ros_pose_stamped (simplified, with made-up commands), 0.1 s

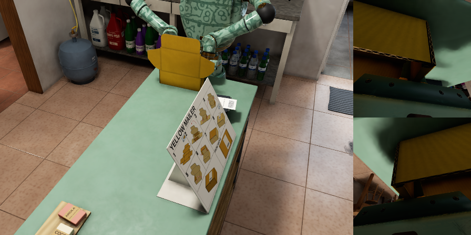R 521 -104 28, 43 1 -90, -4 100 -1, 9. L 519 116 29, 44 1 -90, -3 100 0, 9. Base. Camera 1843 490 950, -71 -28 -65, -37 93 1
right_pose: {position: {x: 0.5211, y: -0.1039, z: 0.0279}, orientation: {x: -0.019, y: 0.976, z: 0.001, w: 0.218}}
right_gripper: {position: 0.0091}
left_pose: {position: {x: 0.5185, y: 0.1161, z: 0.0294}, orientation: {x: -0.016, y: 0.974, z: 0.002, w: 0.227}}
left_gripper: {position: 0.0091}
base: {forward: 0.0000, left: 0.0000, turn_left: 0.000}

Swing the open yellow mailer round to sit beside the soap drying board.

right_pose: {position: {x: 0.5210, y: -0.1018, z: 0.0267}, orientation: {x: -0.021, y: 0.974, z: 0.005, w: 0.224}}
right_gripper: {position: 0.0000}
left_pose: {position: {x: 0.5196, y: 0.1155, z: 0.0278}, orientation: {x: -0.016, y: 0.974, z: 0.000, w: 0.228}}
left_gripper: {position: 0.0001}
base: {forward: 0.0000, left: -0.0011, turn_left: 0.002}
